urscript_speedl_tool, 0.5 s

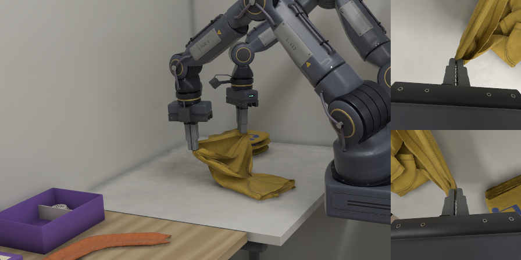R 115 456 1880, -3 100 -3, -44 2 90, 2. L -30 455 1718, 3 100 4, 93 -2 -37, 2. Base. Camera 1362, -1 23 97, 100 5 0

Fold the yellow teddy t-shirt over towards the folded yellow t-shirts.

speedl(in_tool([0.025, 0.035, 0.017, 0.06, 0.08, 0.67]), a=5) # right
rq_move(255) # right
speedl(in_tool([0.026, -0.036, 0.016, -0.05, 0.08, -0.69]), a=5) # left
rq_move(255) # left
set_base([0.000, 0.000, 0.000])
